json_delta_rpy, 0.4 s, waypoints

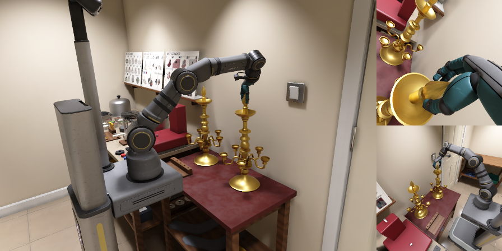R 576 -36 441, 0 0 -100, 53 85 0, 35, tips 12 15 104, 20 63 105, 5 63 105. Base. Camera -271 -860 704, 51 80 -31, 83 -55 -6

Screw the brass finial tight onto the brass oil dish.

{"arm": {"position": {"x": -0.6, "y": -0.9, "z": -1.0}, "rotation": {"roll": 0.2, "pitch": 0.2, "yaw": 6.8}, "thumb": {"thumb_x": -0.7, "thumb_y": 0.4, "thumb_z": -0.3}, "index": {"index_x": 0.0, "index_y": -0.6, "index_z": 0.0}, "middle": {"middle_x": 0.0, "middle_y": -0.7, "middle_z": 0.0}}}
